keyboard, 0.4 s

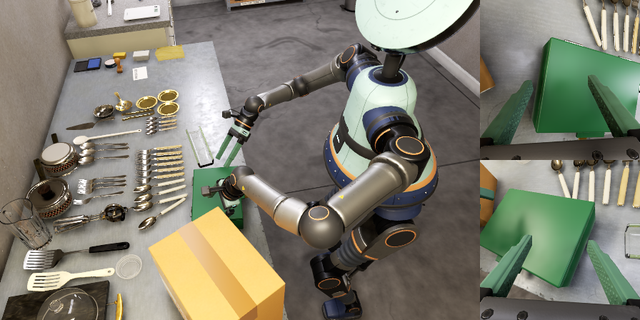R -110 907 911, -53 66 -53, -39 36 85, 80. L -128 904 692, -43 87 23, -29 -38 88, 80. Camera 1018, -4 71 71, 100 5 0

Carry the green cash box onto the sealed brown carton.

R> a2 f4 s3 L> a3 f1 s3 e1
